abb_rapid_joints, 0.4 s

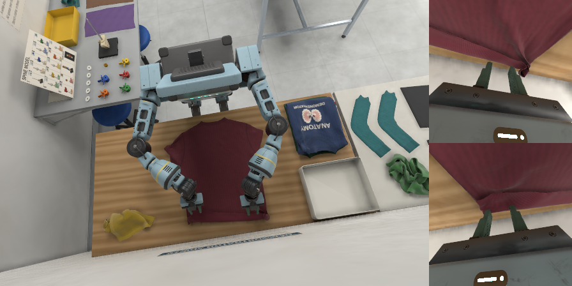R joints 112 24 -91 73 62 -66 54, 708 -154 60, 50 -1 -87, -2 100 -2, 39. L joints 111 17 -91 57 62 -60 48, 758 145 60, 55 0 -83, 0 100 0, 35. Torso joints 393. Base. Camera 768 45 1270, -33 -3 -94, 15 99 -9
T_ROB_R: MoveAbsJ [111.9,24.5,-91.2,72.9,61.5,-66.5,53.6], vmax, fine, tool0;
T_ROB_R: g_MoveTo 39.0;
T_ROB_L: MoveAbsJ [111.3,17.0,-90.9,57.3,61.6,-60.0,48.3], vmax, fine, tool0;
T_ROB_L: g_MoveTo 35.5;
Set_torso [393.3];
Set_base [0.0,0.0,0.0];

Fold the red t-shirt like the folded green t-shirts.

T_ROB_R: MoveAbsJ [110.3,22.2,-91.5,69.9,60.4,-64.8,53.7], vmax, fine, tool0;
T_ROB_L: MoveAbsJ [109.7,13.7,-91.0,52.0,60.8,-57.4,47.4], vmax, fine, tool0;
Set_base [0.1,0.0,0.0];
